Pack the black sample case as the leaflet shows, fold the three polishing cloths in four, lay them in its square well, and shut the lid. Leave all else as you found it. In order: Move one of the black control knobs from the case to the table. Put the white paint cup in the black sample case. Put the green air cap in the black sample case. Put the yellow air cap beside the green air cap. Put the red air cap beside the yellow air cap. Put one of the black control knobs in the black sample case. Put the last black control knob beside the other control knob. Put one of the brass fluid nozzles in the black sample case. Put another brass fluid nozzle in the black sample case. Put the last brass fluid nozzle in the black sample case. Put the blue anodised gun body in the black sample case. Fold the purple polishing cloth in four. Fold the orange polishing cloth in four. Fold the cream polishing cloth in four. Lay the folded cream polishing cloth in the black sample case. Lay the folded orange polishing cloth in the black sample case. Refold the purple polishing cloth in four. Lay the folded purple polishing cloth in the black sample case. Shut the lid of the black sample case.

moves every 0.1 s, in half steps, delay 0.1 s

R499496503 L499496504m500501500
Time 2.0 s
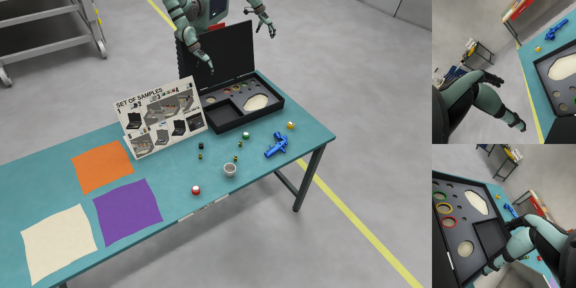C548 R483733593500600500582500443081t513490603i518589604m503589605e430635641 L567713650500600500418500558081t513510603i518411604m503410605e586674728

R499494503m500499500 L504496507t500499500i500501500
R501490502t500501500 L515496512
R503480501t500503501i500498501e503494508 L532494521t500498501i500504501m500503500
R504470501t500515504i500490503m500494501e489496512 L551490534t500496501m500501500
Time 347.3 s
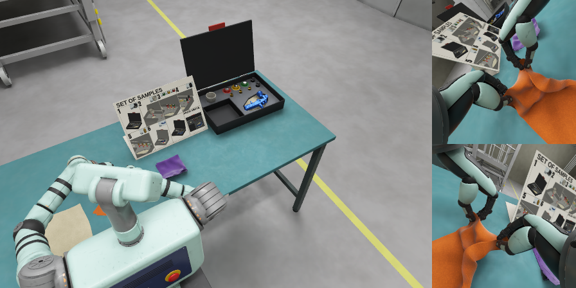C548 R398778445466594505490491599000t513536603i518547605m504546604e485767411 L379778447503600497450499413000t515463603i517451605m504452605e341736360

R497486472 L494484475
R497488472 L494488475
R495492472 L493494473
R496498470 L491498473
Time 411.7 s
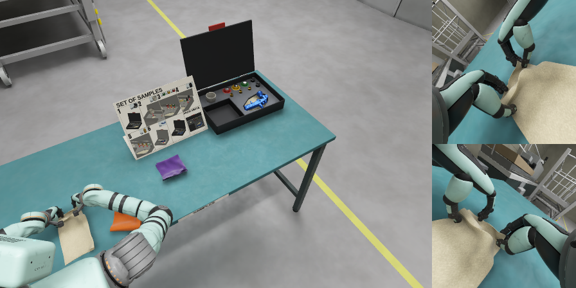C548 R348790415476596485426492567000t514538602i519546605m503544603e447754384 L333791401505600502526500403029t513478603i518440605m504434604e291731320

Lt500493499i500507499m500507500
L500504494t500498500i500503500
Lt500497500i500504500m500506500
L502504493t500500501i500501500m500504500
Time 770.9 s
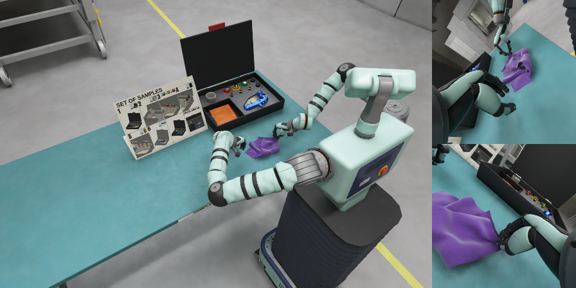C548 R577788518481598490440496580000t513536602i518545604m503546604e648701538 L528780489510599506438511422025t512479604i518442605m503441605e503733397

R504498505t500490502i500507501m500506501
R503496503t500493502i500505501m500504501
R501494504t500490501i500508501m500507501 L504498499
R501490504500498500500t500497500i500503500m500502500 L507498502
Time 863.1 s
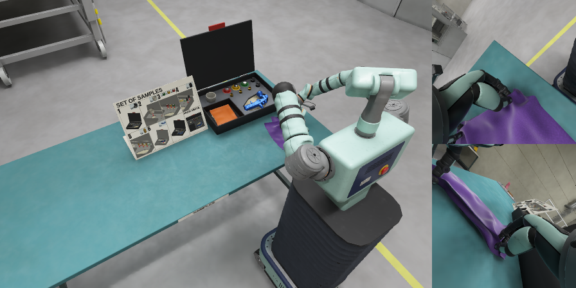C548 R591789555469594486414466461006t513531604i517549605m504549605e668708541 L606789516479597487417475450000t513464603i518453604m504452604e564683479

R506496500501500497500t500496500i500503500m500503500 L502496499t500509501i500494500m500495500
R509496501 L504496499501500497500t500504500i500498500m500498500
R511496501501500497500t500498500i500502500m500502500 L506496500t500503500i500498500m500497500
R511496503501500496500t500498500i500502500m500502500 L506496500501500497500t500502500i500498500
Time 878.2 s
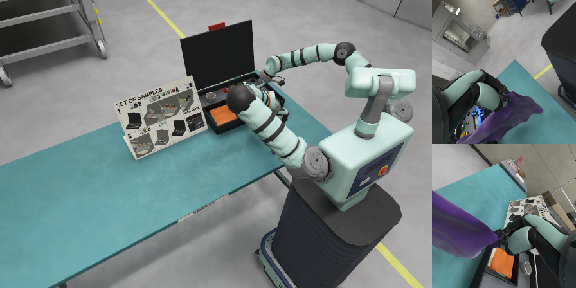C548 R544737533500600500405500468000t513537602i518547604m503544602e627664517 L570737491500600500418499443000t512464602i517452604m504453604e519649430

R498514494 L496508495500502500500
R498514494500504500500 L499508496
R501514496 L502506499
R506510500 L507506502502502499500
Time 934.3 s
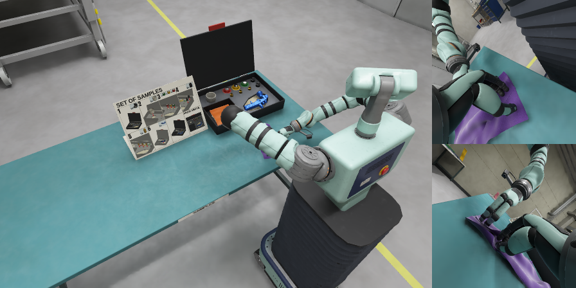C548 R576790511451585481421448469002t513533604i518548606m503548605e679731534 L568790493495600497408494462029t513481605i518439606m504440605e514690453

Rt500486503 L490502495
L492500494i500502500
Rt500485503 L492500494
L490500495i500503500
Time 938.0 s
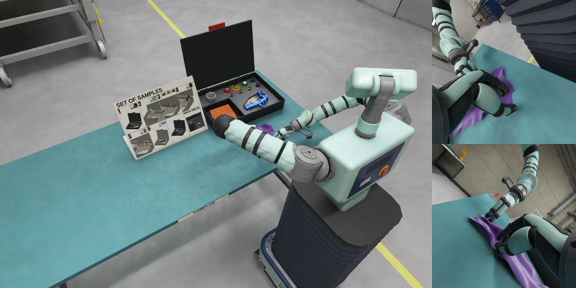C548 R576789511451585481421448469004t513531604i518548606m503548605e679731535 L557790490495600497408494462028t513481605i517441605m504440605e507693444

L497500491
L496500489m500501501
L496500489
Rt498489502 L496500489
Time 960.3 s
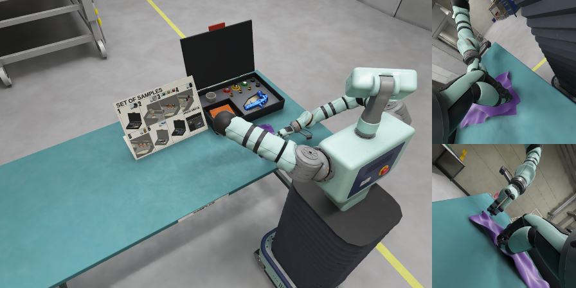C548 R576791511451585481421448469000t513539602i518546606m503545606e679732534 L562787489502600501415502447000t510460603i517461604m503457606e507688444

Lt504491497i499506498m501506497
hold
Lt503497499i500502499m501504498
Lt503499500i501500500
hold
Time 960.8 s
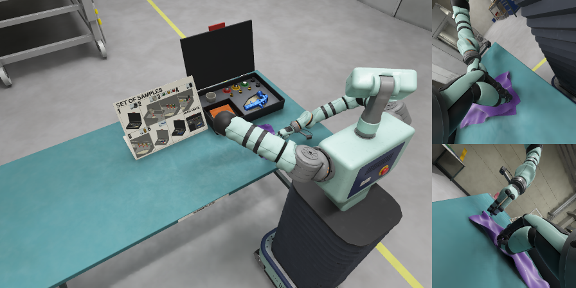C548 R576791511451585481421448469000t513539602i518546606m503545606e679732534 L562787489502600501415502447000t510460604i517461604m503456606e507688444

Li500501500
Lt503500500i500499500m500503498
hold
R499500498 L499494498
R501490497t500492503i500499500m500501500 L497488497t503503501i500498501m500501499
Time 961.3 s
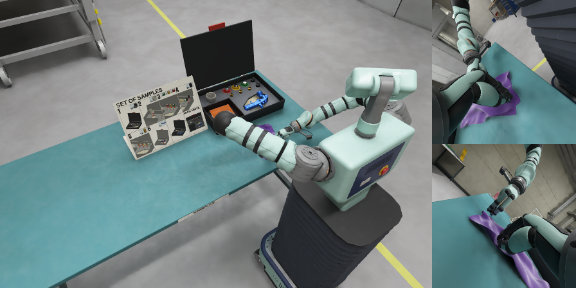C548 R576791511451585481421448469000t513539602i518546606m503545606e679732534 L562787489502600501415502447000t510460604i518460605m503456606e507688444

R502480499t500491503i500502500m500503500 L494482496t503506501i500495501m500499499
R504472499i500504500m500504500 L496478495t503510501i500491501m500495500
R504470499t500496500i500505500m500504500 L496478495t502507501i500495500m500498499
R503472503m500503500 L494480494t502508501i500491501m500495500
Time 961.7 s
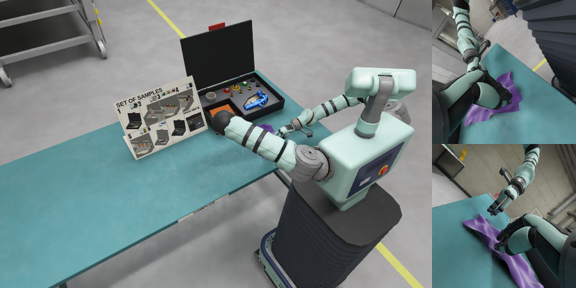C548 R576788511451585481421448469004t512531605i518547605m503548605e680729535 L560784489502600501415502447000t510464604i518457606m503454606e506686442

R502476506497504499500t500497500i500503500m500503500 L492482496500496500500t501502500i500495499m500499499
R499480511494516496500 L489484499497488497500t500505500i500493499m500496500
R499484517493526492500t500497500i500502500m500502500 L486486503494480494500t500502500i500495500m500499500
R501486521492532490500 L484486503494478494500t500504500i500494500m500496500
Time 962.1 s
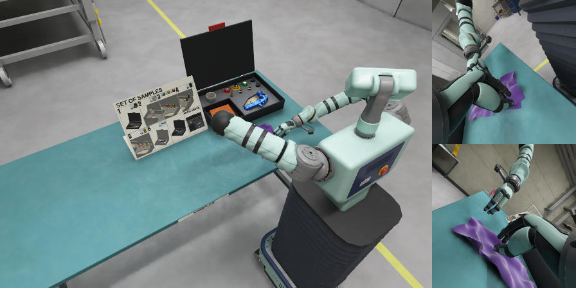C548 R576783513452586482418449475011t512528605i518551605m503551605e681725537 L558780488503600500418502443006t513471604i518452606m503451605e505683439

R499486522492532490500t500498500i500502500m500502500 L482486504494478494500t500503500
R499488522492530490500 L484486503494478494500t500504500i500497499m500496500
R499488522493530492500t501498500i500502500m500502500 L484488503493478492500
R497486522493530492500 L482488504493480492500t500503500i500497500m500497500
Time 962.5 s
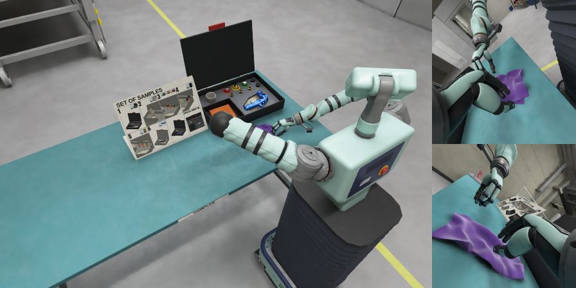C548 R576780519456589488410455501016t512525604i518554605m503554605e682723537 L554777489509599495430503428016t512475604i518446605m503446605e504681435

R497486522494530489500t500498500i500502500m500502500 L482488504494480494500t500503500i500496500m500497500
R499486523494532489500 L484486503494478494500i500497500
R499488522493532492500t500498500i500502500m500502500 L484486503492478494500t501503500i500497500m500497500
R499488522493530492500 L484486503492478494500
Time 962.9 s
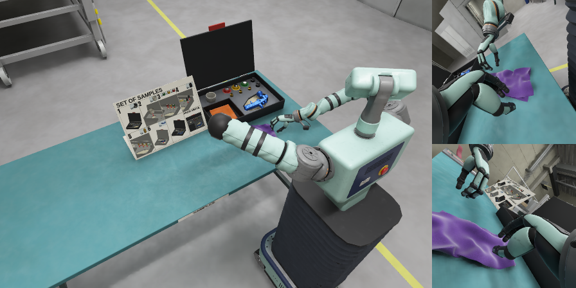C548 R575778525460592494411463525020t513523604i518556605m503556605e681721538 L550775490516598492443503418023t512478604i518442605m503443605e503681432

R499488523492530490500t500497500i500502500m500502500e483488506 L485486505494478494500t500503500i500497500m500497500
R497488522492532490500t500498500e478488505 L485488505494478494500i500498500
R494490521492530490500t500498500i500502500m500502500e476494504 L485488505495478491500t500503500i500498500m500498500
R494496521493530492500e475500502 L485486507496478487500
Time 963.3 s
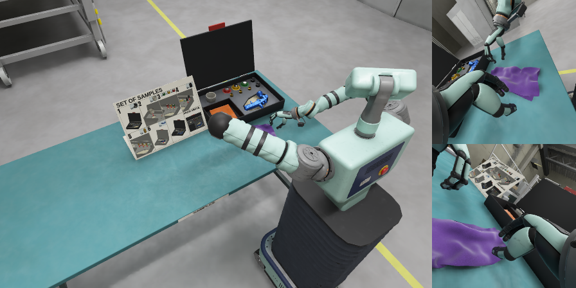C548 R575776530466594497417472548024t513521604i518558605m503558605e679719539 L547772492523597490459500409029t513481604i518439605m503440605e503678430

R492502521495530491500 L486486509497476484500t500502500i500498500m501498500
R490502520494530489500t500499500m500501500 L488484508498474482500i500499500
R490504520492530490500t500499500i500501500m500501500 L490486508498474482500t500502500i500498500m500498500
R490504522493528492500t500499500 L490486508498474482500i500499500
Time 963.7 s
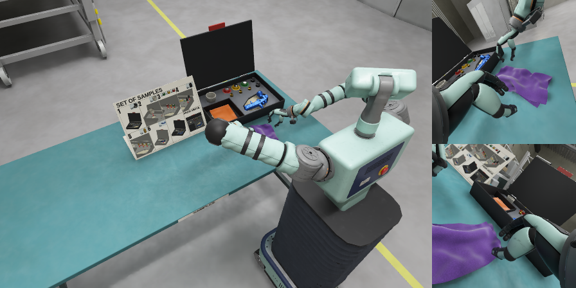C548 R573777535472596498429481567027t512520604i518559605m503559606e673720539 L544769494537593493477502403033t513483604i518438605m504438605e501680425

R490504522495528491500t500498500i500501500m500501500 L490484509500474481500t500502500i500498500m500498500
R492504521495530491500i500501500 L492486509500474481500i500499500m500499500
R492506521493530492500i500501500m500501500 L492488509498474482500t500502500i500499500m500499500
R490506522492528490500 L490486509498474482500i500499500m500499500
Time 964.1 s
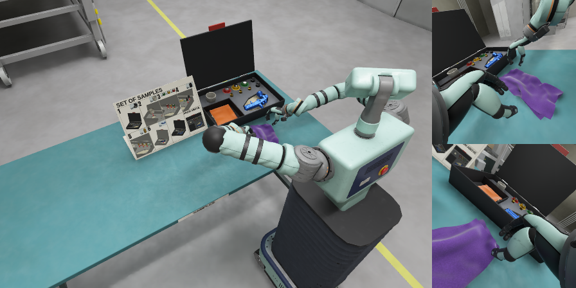C548 R571778540478598499443488581029t512518604i518560606m503560606e666721538 L542767496549587500495503400036t512485604i518436605m503436605e499684420

R492504520493528492500t500499500i500501500m500501500 L490484509498476482500t500502500i500498500m500498500
R493502517496524493500 L494488506499480484500
R494502515496520493500e469494496 L495490504500482487500i500499500
R497500509496514495500 L499492503499488492500
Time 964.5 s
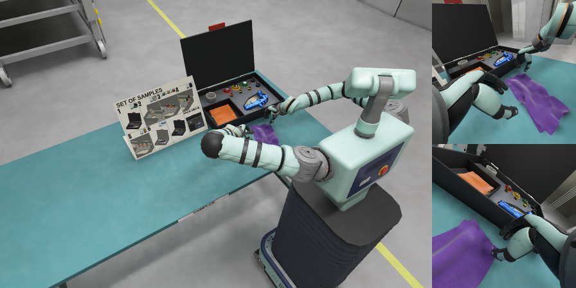C548 R569781545485599497462497592031t512518604i518561606m503561606e658722537 L540764499561579510515501401040t512487604i518434605m503434605e498686416

R500498506499508498500 L501494502499492496500
L503494501499496498500
L502496499
hold
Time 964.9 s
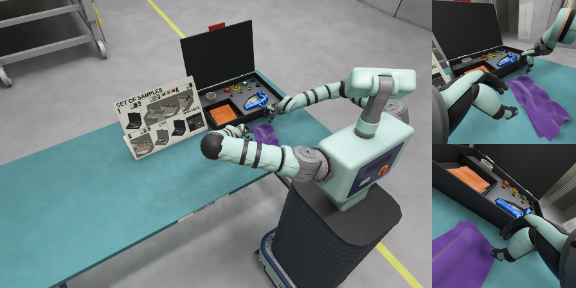C548 R568781546486599497467499594031t512517604i518561606m503561606e655721536 L539763499563577512520499402040t512487604i518434605m503434605e497687415

hold
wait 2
L506496498
hold
hold
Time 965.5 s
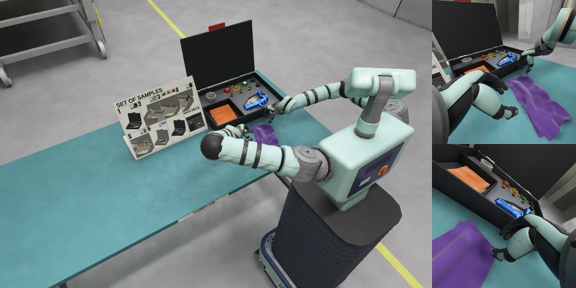C548 R568781546486599497467498594031t512517604i518561606m503561606e655721536 L539763499563577512520499402040t512487604i518434605m503434605e497687415

L502496499
hold
Rt500499500i500501500m500501500
R506502500500502500500
R508512499
R508516499t501498500i500502500m500502500
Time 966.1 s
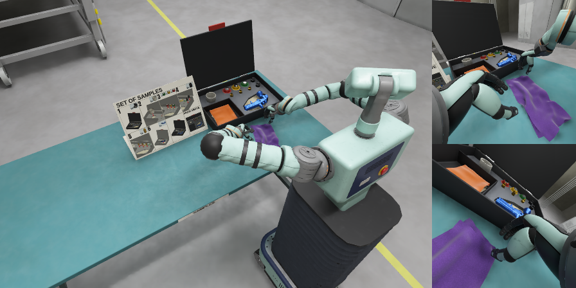C548 R569782547486599497468499595033t512517604i518562606m503562606e655722536 L539763499563577512520499402040t512487604i518434605m503434605e497687415

R508514499
R506512500
R504512499t500499500
R503510497
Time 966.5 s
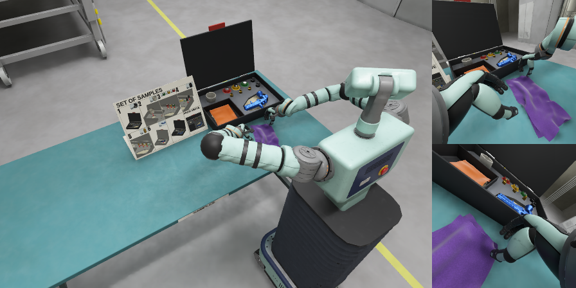C548 R570786547486599497468499595036t513515604i518564606m503564606e656724536 L540763499563577512520499402040t512487604i518434605m503434605e497687415

R504508499
R502506499
R502506499
R502504499
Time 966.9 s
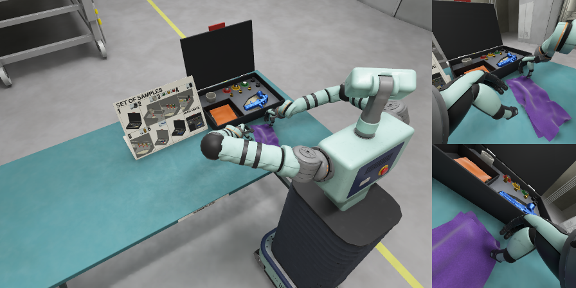C548 R570788547486599497468499595036t513515604i518564606m503564606e656725535 L540763499563577512520499402040t512487604i518434605m503434605e497687415

hold
R503500497
hold
hold
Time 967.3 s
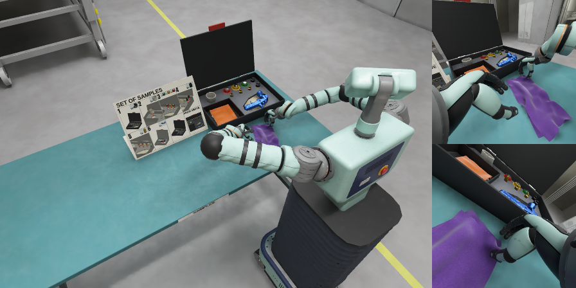C548 R570789547486599497468498595036t513515604i518564606m503564606e656726535 L540763499563577512520499402040t512487604i518434605m503434605e497687415

R502496499
R502498499
R502500499
hold
R501500497
hold
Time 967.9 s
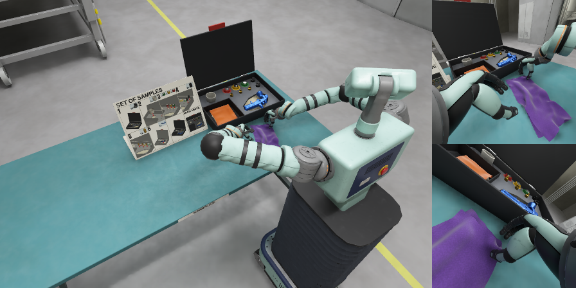C548 R570789547486599497468499595036t513515604i518564606m503564606e656726535 L540763499563577512520499402040t512487604i518434605m503434605e497687415

R502500499
hold
hold
hold
